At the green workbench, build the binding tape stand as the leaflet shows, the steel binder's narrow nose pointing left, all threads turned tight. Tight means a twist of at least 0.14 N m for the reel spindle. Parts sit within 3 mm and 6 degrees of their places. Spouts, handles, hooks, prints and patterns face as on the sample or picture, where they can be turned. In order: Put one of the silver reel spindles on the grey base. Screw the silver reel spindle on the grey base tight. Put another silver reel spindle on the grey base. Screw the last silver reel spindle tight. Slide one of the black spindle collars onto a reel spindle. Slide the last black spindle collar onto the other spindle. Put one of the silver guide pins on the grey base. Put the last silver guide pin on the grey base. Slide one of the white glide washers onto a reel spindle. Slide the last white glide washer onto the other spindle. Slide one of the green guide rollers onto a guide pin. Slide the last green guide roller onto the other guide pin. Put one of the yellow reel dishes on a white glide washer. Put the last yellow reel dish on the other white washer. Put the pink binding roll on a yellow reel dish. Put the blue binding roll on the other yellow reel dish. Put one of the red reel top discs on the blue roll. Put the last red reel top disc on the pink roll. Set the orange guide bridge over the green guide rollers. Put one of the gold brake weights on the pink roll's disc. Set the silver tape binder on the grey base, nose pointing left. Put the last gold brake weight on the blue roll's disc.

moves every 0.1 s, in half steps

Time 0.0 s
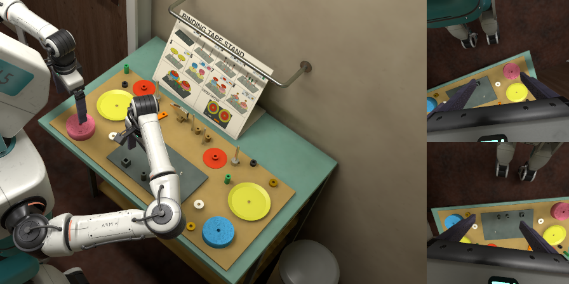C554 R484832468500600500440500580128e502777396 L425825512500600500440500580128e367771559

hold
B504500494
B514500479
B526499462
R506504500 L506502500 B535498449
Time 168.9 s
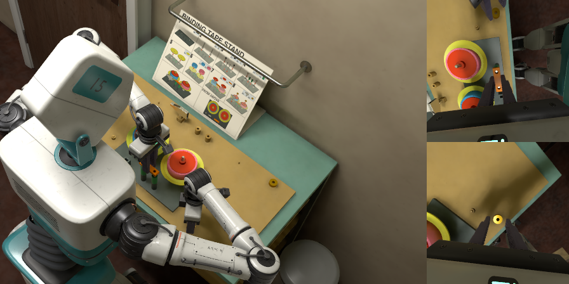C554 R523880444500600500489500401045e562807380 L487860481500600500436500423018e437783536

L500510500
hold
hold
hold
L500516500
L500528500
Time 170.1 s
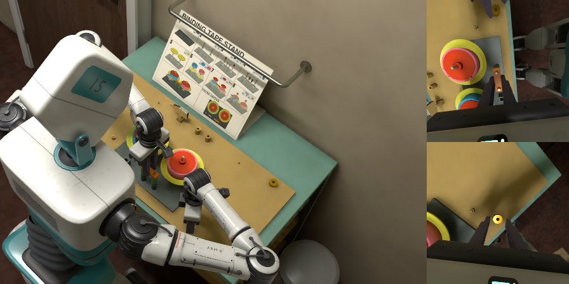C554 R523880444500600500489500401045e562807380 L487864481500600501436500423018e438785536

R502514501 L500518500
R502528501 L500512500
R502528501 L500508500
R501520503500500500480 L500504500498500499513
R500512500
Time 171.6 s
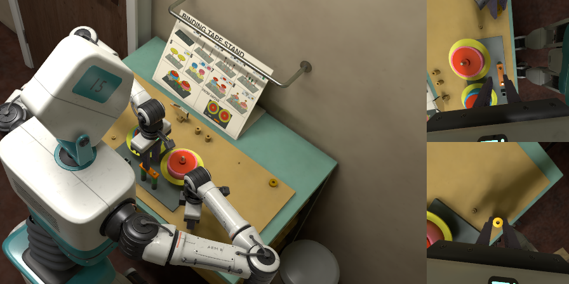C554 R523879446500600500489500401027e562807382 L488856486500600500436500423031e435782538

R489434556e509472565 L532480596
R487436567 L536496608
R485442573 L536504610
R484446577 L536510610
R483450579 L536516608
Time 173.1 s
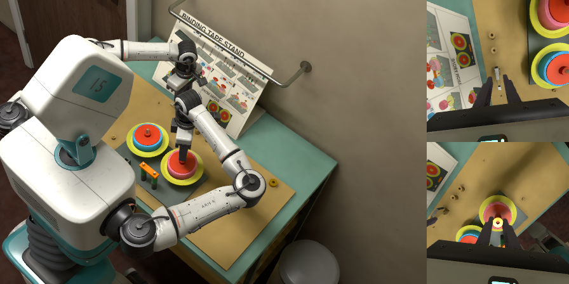C554 R513854492500600500489500401027e554796430 L511866552500600500436500423031e438794537

hold
hold
hold
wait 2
R502510501 L501510498
R502520501 L501522498
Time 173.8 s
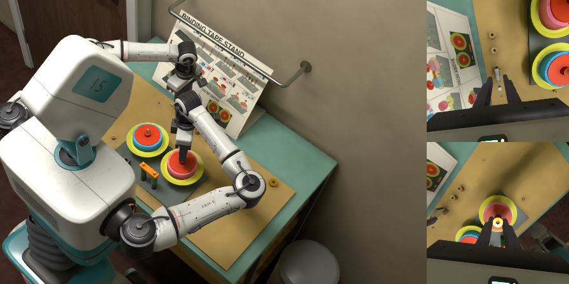C554 R514855492500600500489500401027e554797430 L511868552500600500436500423031e438794537

R500528500 L501536498500502500500
R500530500 L500538500
R500522500 L500530500
R500510500500500500514 L502518501500500500477
hold
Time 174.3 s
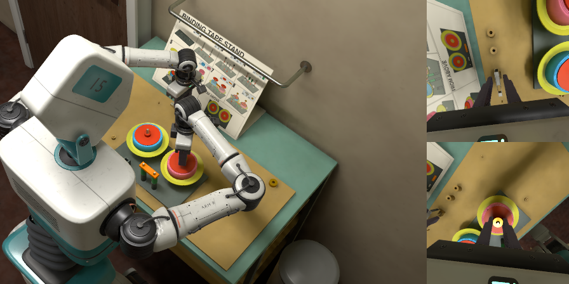C554 R514861492500600500489500401027e554800429 L512875552500600500436500424031e439798536

hold
hold
hold
hold
L500498500500500500495
R500490500 L500488500
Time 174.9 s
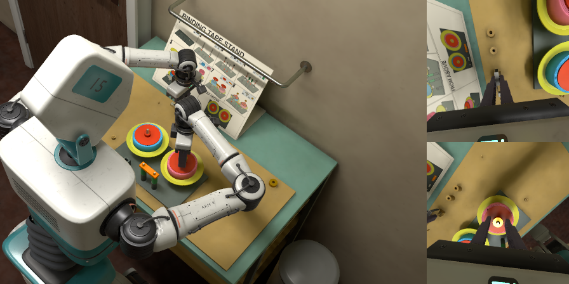C554 R514861492500600500489500401041e554800430 L512875552500600500436500424011e439798536

R503480499 L500470500
R511472500 L500444500
R524472498500500500504 L497420497
R551484499 L483406481
R575498499 L467404461e455442518
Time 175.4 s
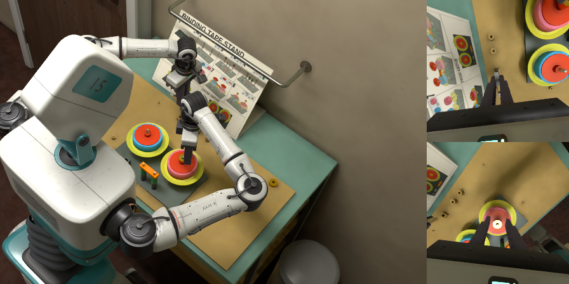C554 R520855492500600500489500401045e556797427 L510858551500600500436500424010e436790538

R590510497 L452414443e446444521
R597518496 L442430429
R599524496 L435444420
R599528496 L432454417
R598530498 L428464414
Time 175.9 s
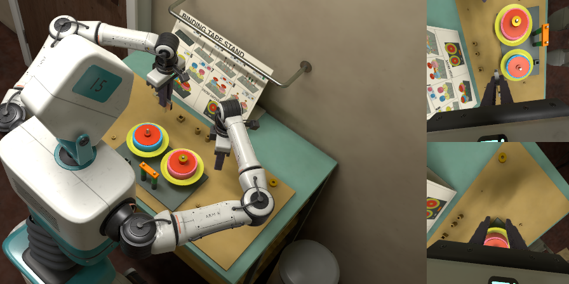C554 R543859491500600500489500401045e560799417 L496841534501600501435501424010e420778544

R599532496 L427476411
R596534498 L426488408
R596534498 L426502408e463484504
R594536497 L427524411
R592538496 L433544419
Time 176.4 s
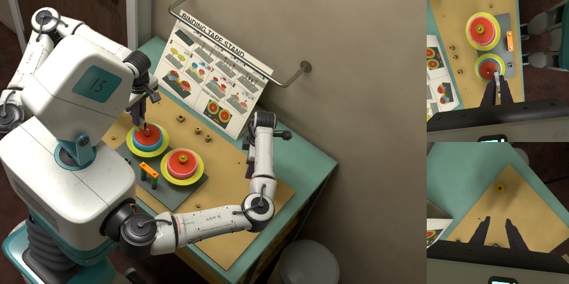C554 R572869489500600500489500401045e560802416 L474839508501600501436501424010e409774545

R587538499 L450568438
R578536500 L468586459
R561532500 L484586480
R546526501 L494570492
R529518502 L499548497
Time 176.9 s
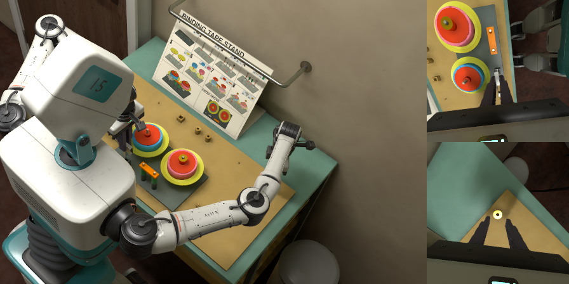C554 R591879489500600500489500401045e557805422 L466859498500600500436500424010e410783547

R516514501 L500528500
R506508500500500500500 L500512500
hold
R499500502
hold
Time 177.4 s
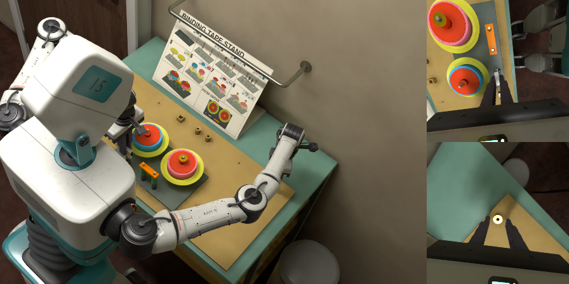C554 R593880489500600500489500401045e557806424 L466863498500600500436500424010e410786547

hold
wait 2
L500508500
L503514499502500501500
L503518499
L500516500
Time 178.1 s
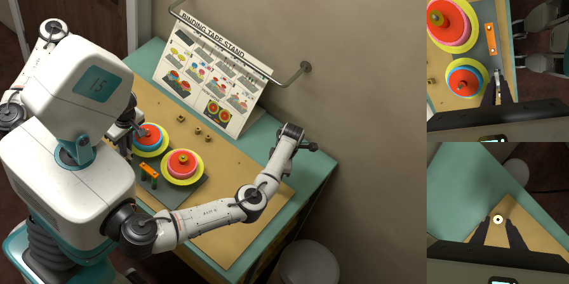C554 R593880489500600500489500401045e557806424 L467865498499600501436500423010e412787547

hold
L500502500
hold
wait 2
L500506500
L500516500e505498498
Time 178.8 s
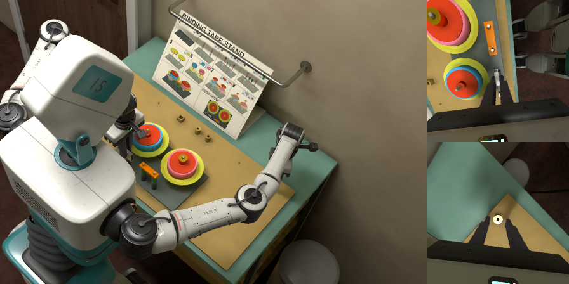C554 R593880489500600500489500401045e557806424 L467867498499600501436500424010e412788547

L500522500e504504499
L500522500
L500520500
L500520500
hold
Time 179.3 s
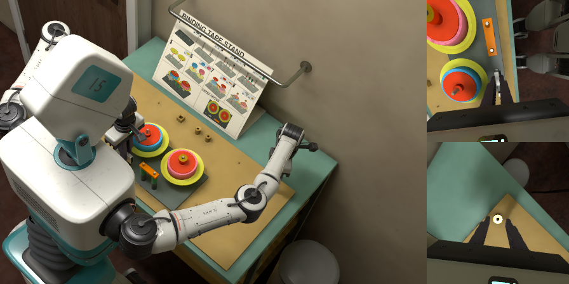C554 R593880489500600500489500401045e556806424 L467870498499600501435500424010e413789547

hold
hold
hold
R502514501 L500516500
R502528501 L500512500
R502530501 L500506500
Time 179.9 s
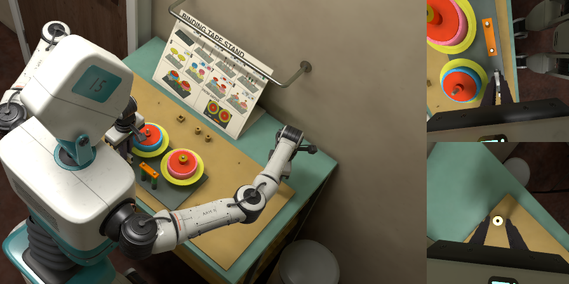C554 R593884489500600500489500401045e556807425 L467870498499600501435500424010e413789547

R502520501500500500480 L500504500500500500513
R500512500
hold
hold
hold
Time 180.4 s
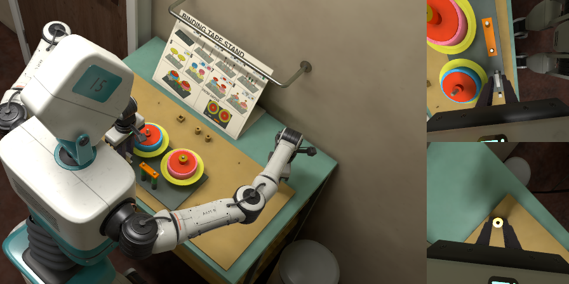C554 R594886489500600500489500401027e556809425 L467871498499600501435500424023e413789547

R500498500500500500496
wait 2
R500498500 L500498500
R499486502 L500496500
R495468502 L500492500
R468450508 L500484500
R438438514 L499476502
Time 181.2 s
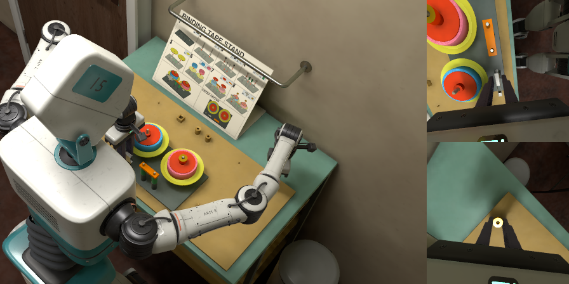C554 R591880490500600500489500401027e557806423 L467869498499600501435500424023e413788547

R409438523 L499468502
R391446528 L497462501
R384454527 L492458506
R382458529 L483456513
R379464530e489480530 L473460522
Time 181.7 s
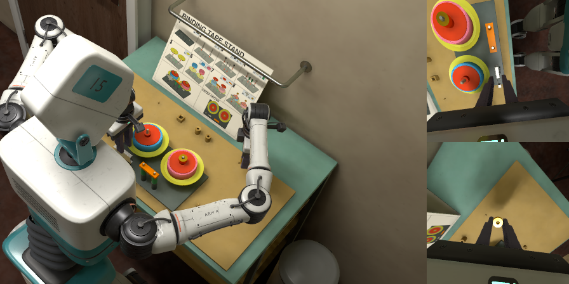C554 R562865497500600500489500401027e558801422 L465858500499600501435500424023e408783548

R377468531 L463464532
R379468532 L460470537e431486503
R379470530 L458476536
R378474529 L458482536498498499500
R377478531 L458486536
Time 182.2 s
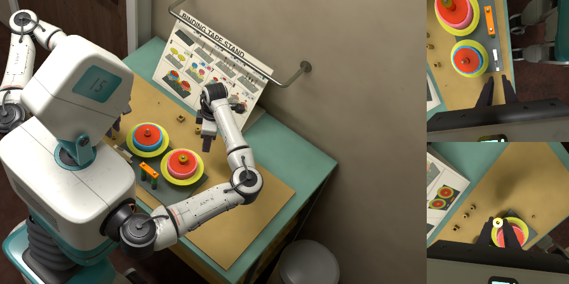C554 R529857505500600500489500401027e552796434 L454850509500600500436500423023e390781548

R377478531 L461488533
R377480531 L467492529
R379484530 L470498526
R384488529 L473502522
R400494526 L481506517
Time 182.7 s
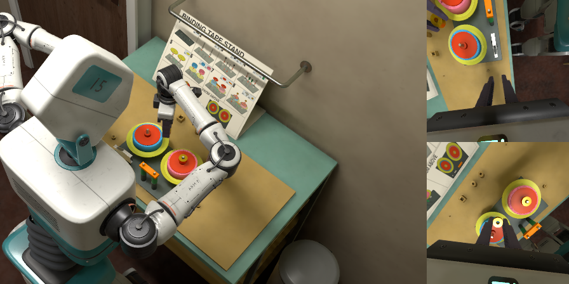C554 R496852514500600499489499401027e537793452 L445849517500600500436500423023e376784546

R419500520 L487508512
R449508512 L494508506
R474512508 L497506503
R489508502
R497502501
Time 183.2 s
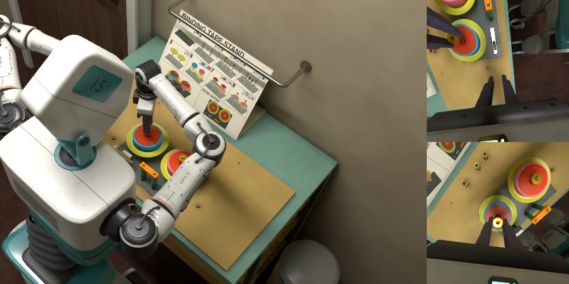C554 R483854517500600500489500401027e528794458 L443850519500600500436500423023e373785545

hold
hold
hold
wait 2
R500510500
R500522500
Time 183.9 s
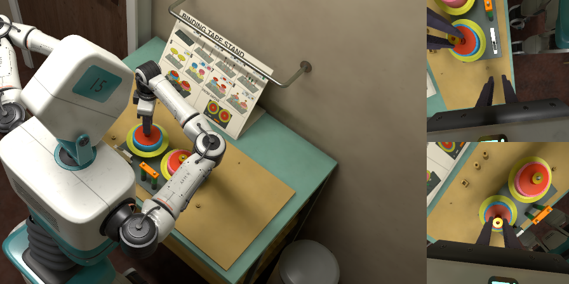C554 R483855518500600500489500401027e528794458 L443850519500600500436500423023e373785546

R503528499
R503528499
R500520500
R500512500501500498514
hold
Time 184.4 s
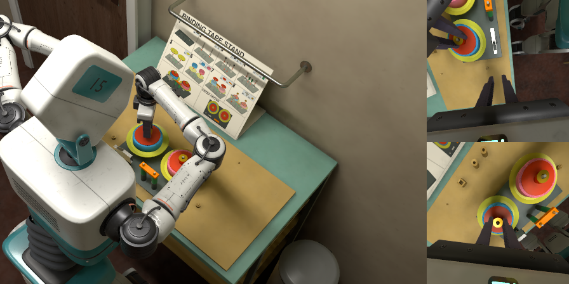C554 R483861517500600500489500401029e529797458 L443850519500600500436500423023e373785546

hold
hold
R500498500
R500486500 L501496504
R503468497 L503492510
R520446484 L507484517
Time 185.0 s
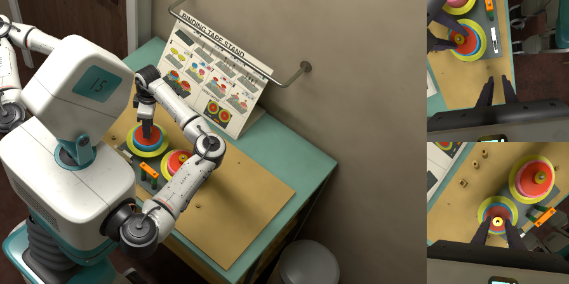C554 R484858517500600500489500401041e529796458 L443850520500600500436500423023e373785545

R541432468500500500540 L509476524500502500540
R563434448499500502540 L513468534500500500540
R580442435499500502540e572466434 L515464541500500500540
R589454427500500500540e574464422 L515466541500500500540e507484498
R587464427498500499540e567476417 L512470538500500500540
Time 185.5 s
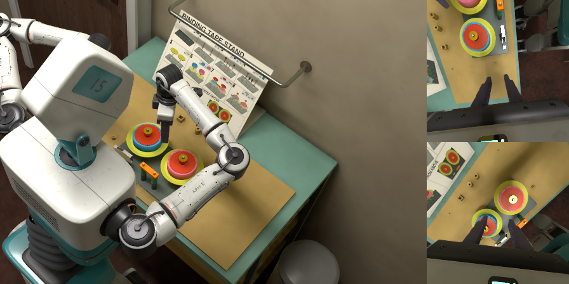C554 R501841503500600501489501401071e545787442 L447841529500600499436500423047e374782545

R576478435498500499529 L510480533502500501540
R563490448 L510490527502500501536
R542500466 L507500517
R524506481 L501506509
R510506491
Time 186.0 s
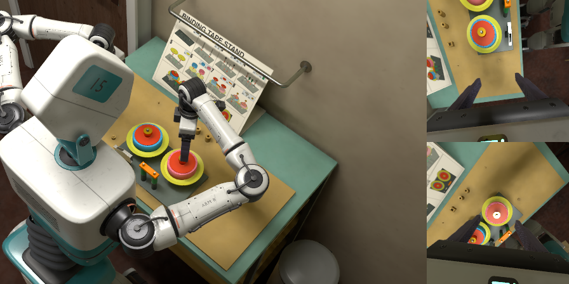C554 R515839490500600501489501401100e555786428 L449839535500600500436500423099e375781546

R503504497 L500502500
hold
hold
hold
hold
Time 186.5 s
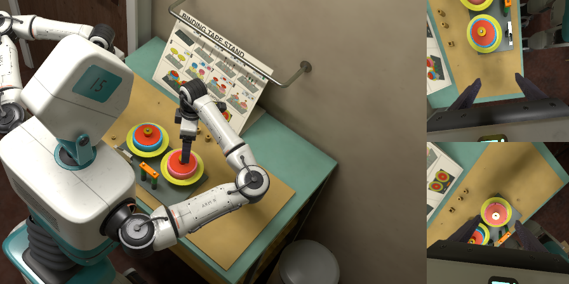C554 R516839490500600500489500401100e555786427 L449839535500600500436500423099e375781546

hold
hold
hold
hold
